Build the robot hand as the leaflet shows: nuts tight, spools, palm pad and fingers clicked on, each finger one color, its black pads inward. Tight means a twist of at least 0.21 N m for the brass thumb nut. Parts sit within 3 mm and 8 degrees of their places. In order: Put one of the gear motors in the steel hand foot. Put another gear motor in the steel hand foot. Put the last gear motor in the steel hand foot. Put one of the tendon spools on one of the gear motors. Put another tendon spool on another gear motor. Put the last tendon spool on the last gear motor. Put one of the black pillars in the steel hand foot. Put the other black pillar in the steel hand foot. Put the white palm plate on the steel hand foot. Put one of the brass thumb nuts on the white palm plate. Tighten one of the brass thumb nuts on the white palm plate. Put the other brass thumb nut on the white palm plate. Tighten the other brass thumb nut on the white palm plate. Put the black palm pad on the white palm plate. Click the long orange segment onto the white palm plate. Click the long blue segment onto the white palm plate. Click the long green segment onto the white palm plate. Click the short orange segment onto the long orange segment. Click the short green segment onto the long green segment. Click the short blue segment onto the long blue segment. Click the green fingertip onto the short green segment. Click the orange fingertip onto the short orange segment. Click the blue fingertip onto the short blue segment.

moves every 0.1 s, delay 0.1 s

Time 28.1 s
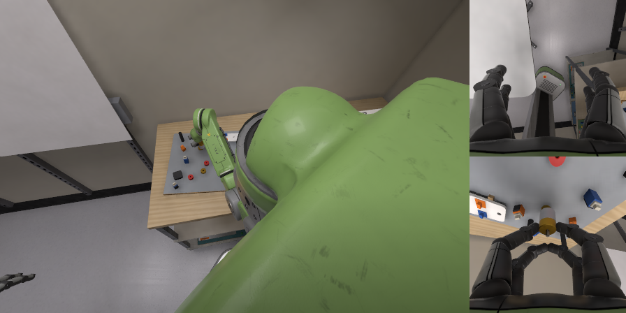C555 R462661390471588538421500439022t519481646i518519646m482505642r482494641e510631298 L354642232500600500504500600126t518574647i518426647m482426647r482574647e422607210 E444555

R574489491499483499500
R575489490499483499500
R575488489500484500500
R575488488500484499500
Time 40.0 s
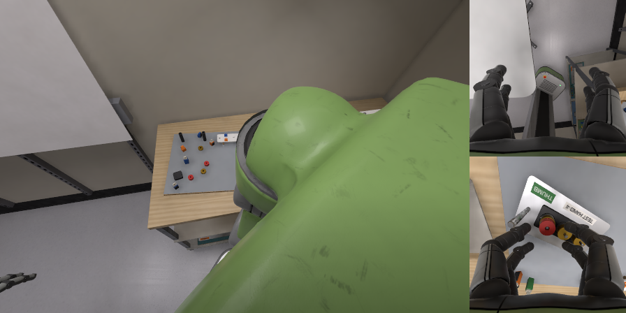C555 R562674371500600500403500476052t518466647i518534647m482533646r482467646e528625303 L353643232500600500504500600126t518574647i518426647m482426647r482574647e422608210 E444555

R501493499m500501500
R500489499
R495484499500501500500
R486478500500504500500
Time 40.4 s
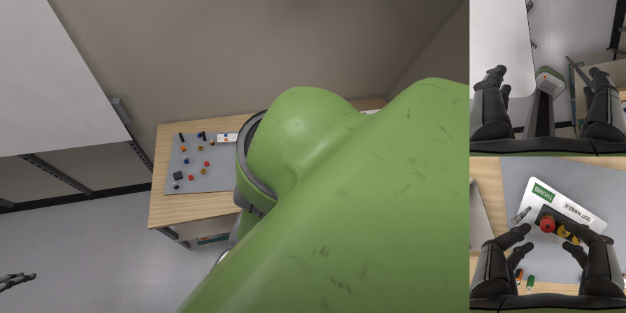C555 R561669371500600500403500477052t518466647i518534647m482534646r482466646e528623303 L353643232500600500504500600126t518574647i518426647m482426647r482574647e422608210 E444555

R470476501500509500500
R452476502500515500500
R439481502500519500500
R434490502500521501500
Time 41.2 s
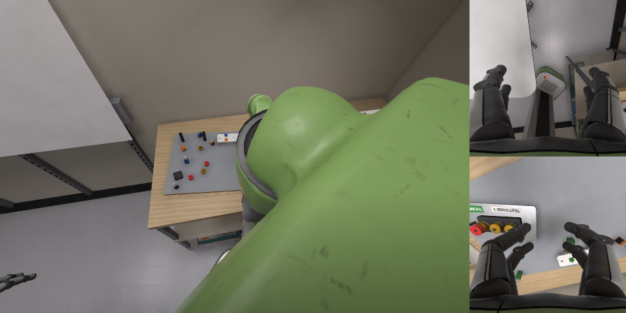C555 R513663373502600500404502527052t518466647i518534647m482534646r482466646e515626301 L354643232500600500504500600126t518574647i518426647m482426647r482574647e422608210 E444555

R431519502501522501500
R430518502501522502500
R431518501500521502500
R434518500500520501500
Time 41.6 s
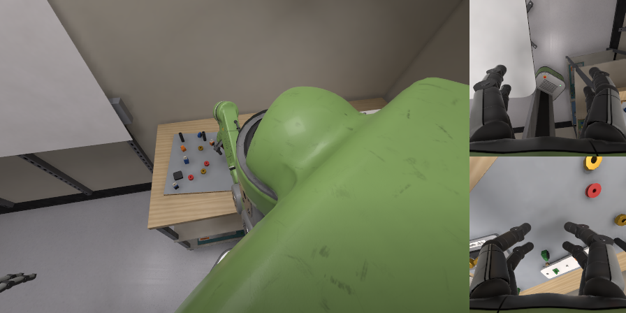C555 R483671374501600500417501556052t518466647i518534647m482534646r482466646e507633306 L354643232500600500504500600126t518574647i518426647m482426647r482574647e422608210 E444555

R445518500500517501500
R462517500501512502500
R478513500501507502500
R492506499
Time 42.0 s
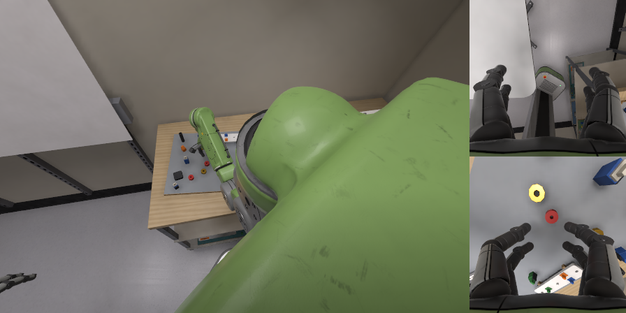C555 R466678374501600500429501571052t518466647i518534647m482534646r482466646e501635309 L354643232500600500504500600126t518574647i518426647m482426647r482574647e423608209 E444555

hold
hold
hold
hold
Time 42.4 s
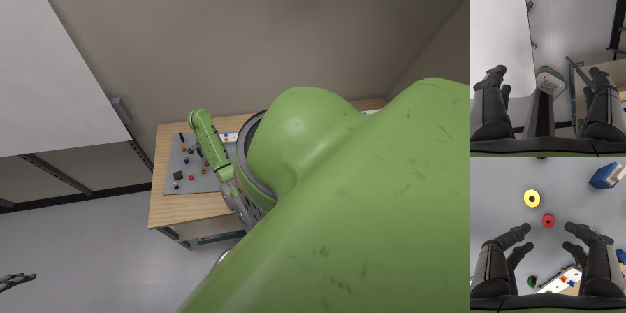C555 R465678374500600500430500571052t518466647i518534647m482534646r482466646e501635309 L354643232500600500504500600126t518574647i518426647m482426647r482574647e423608210 E444555

hold
R501500501
hold
hold
hold
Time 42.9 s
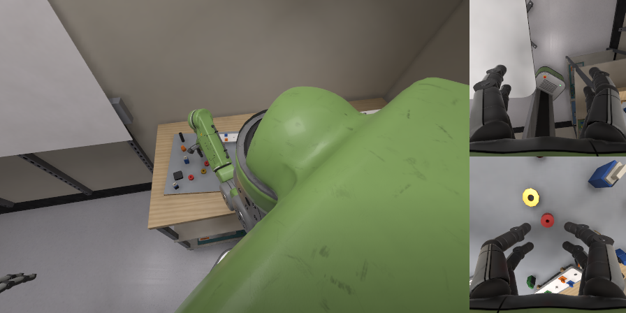C555 R465679375500600500430500571052t518466647i518534647m482534646r482466646e501635309 L354643232500600500504500600126t518574647i518426647m482426647r482574647e423608210 E444555

R500509499t500506500i500494500m500495500r500505500
R500518499t500511500i500489500m500489500r500511500
R500518499t500512500i500488500m500489500r500511500
R501512499t500512500i500488500m500489500r500511500
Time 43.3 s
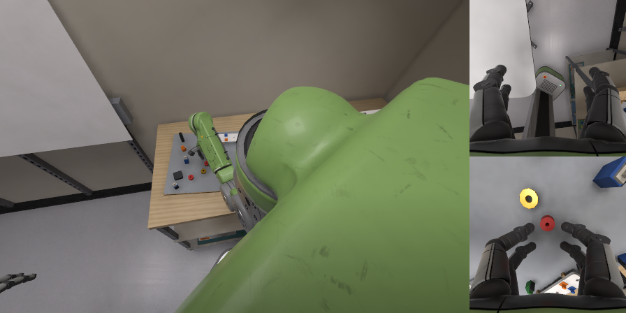C555 R465684375500600500430501571033t518476647i518525647m482525646r482475646e501636308 L354643232500600500504500600126t518574647i518426647m482426647r482574647e423608210 E444555

R501506499t500510500i500488500m500489500r500511500
R501503499t500505500i500495500m500494500r500504500
Rt500500499i500500499m500496500r500504500
R501501499t500505498i500493498m500497499r500504499
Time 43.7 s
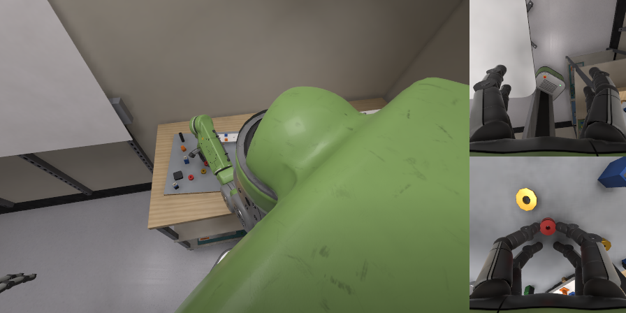C555 R465686375500600500430500571023t518482647i518520647m482516646r482483646e501637308 L354643232500600500504500600126t518574647i518426647m482426647r482574647e423608210 E444555

Rt500512496i500483494m500488495r500513495
Rt500517494i500474490m500480491r500520491
R501499499t500519492i500472488m500481491r500519491
R501491499m500488494r500512494
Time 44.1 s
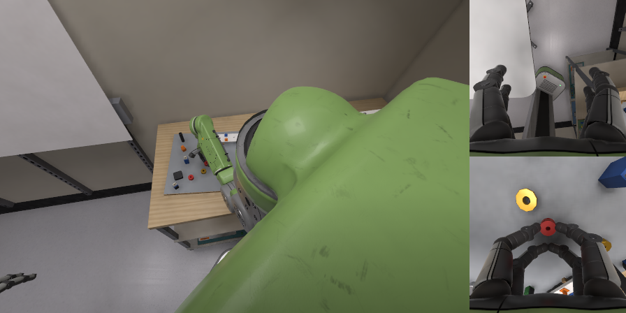C555 R465686375500600500430500571019t519483647i518519647m482506642r482494642e501637308 L354643232500600500504500600126t518574647i518426647m482426647r482574647e423608210 E444555

R503483500t500516493i500477490m500492496r500508496
R511479500t500511497i500484495m500499500r500501500
R522479499t500510496i500485495m500500501r500500501
R540479499m500499500r500501500
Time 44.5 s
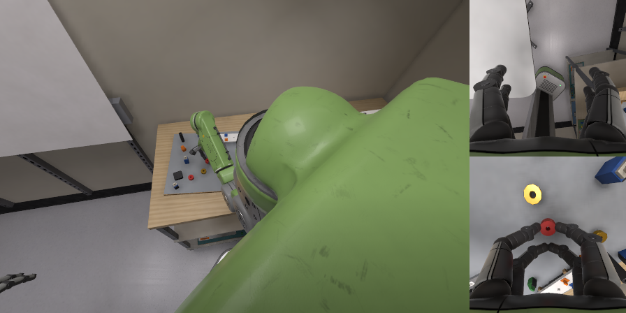C555 R470678375500600500429500571020t519483647i518519647m482507643r482493643e503636307 L354643232500600500504500600126t518574647i518426647m482426647r482574647e423608209 E444555

R557480499t500512495i500482493m500496498r500504498
R567480500t500514495i500480492m500494497r500506497
R571479500t500515494i500477491m500492496r500508496
R572479500499501499500t500517493i500475489m500490495r500510495
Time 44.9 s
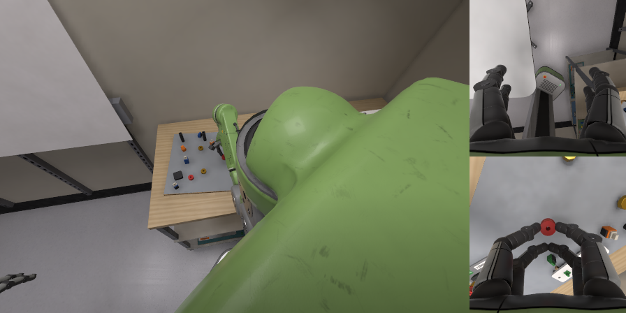C555 R496670375499600501429499571020t519483647i518519647m482506643r482494643e511634304 L354643232500600500504500600126t518574647i518426647m482426647r482574647e422608210 E444555

R572480499t500518492i500473488m500488494r500512494
R572479499
R572478499
R569484499500501499500
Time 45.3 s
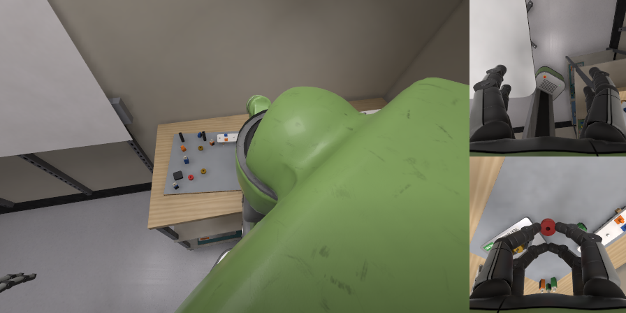C555 R526661375499600500430500572019t519483647i518518647m482506642r482495642e519626304 L354643232500600500504500600126t518574647i518426647m482426647r482574647e422608210 E444555

R564493499
R550505499
R532516499
R516520500
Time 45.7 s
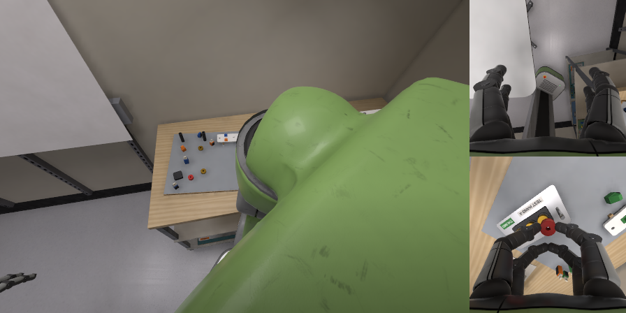C555 R547662375499600500431500572019t519483647i518519647m482506642r482495642e525626306 L353643232500600500504500600126t518574647i518426647m482426647r482574647e422608210 E444555

R505518500
R501510499t500516494i500477490m500492496r500508496
R500503498t500510496i500484494m500499499r500501499
Rt500509497i500486495m500501500r500499500
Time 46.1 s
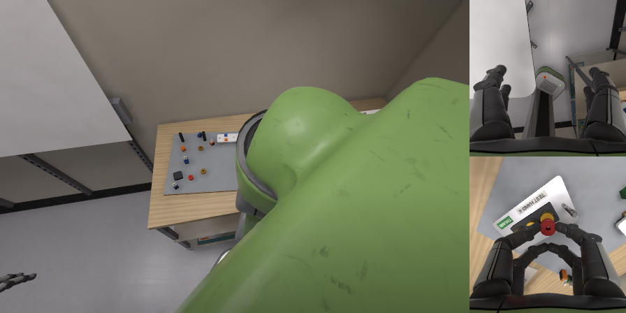C555 R548668375500600500431500572020t519483647i518519647m482506642r482494642e525629306 L353643232500600500504500600126t518574647i518426647m482426647r482574647e422608210 E444555

hold
hold
Ri500487495
R501502499
R500507498
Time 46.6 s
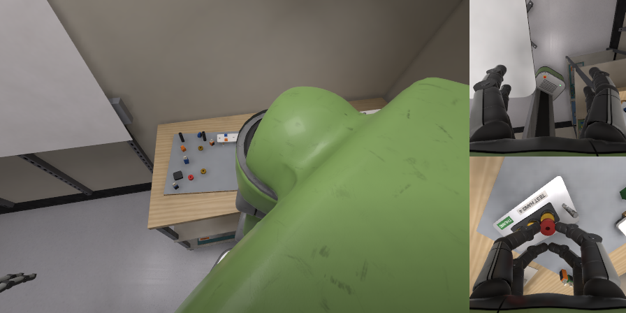C555 R548668375500600500431500572020t519482647i518519647m482507643r482493643e525630306 L353643232500600500504500600126t518574647i518426647m482426647r482574647e422608210 E444555

R500509498
R500509498
R501508499
R501507499
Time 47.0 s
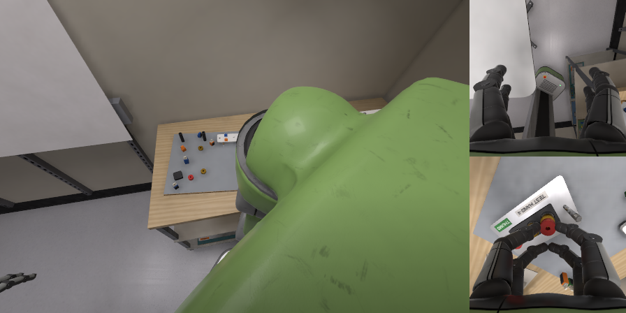C555 R548672375500600500431500572020t519482647i518519647m482507643r482493643e525632305 L353643232500600500504500600126t518574647i518426647m482426647r482574647e422608210 E444555

R500506499
R500506499
R500505499
Rt500512496i500484495m500497499r500503499
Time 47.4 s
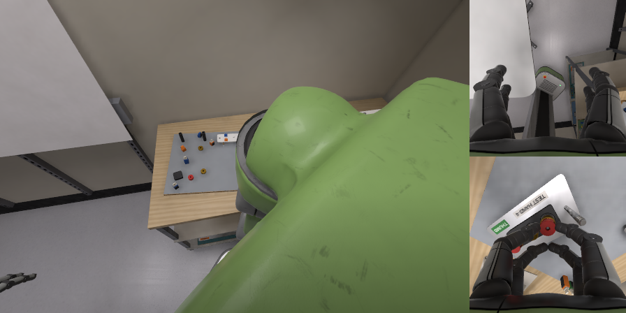C555 R548674375500600500431500572020t519482647i518519646m482507643r482493643e525633305 L353643232500600500504500600126t518574647i518426647m482426647r482574647e422608210 E444555

R501502499t500513495i500482494m500494498r500505498
R501499499t500515494i500479493m500492497r500508497
R501498499t500516493i500477491m500491496r500509496
Rt500518492i500474489m500489494r500511494
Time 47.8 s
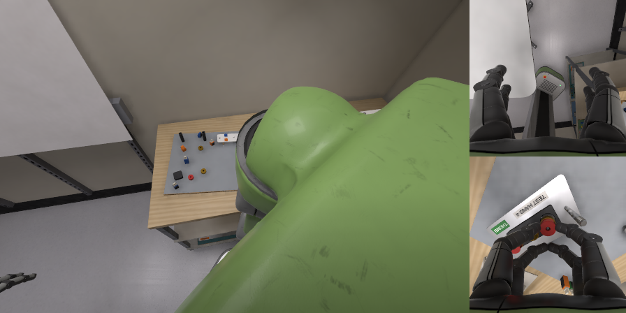C555 R548674375500600500431500572020t519483647i518519647m482506642r482494643e525632305 L353643232500600500504500600126t518574647i518426647m482426647r482574647e422608210 E444555

Rt500513495i500482493m500496498r500504498
Rt500509497i500487495m500501500r500499500
Rm500501501
hold
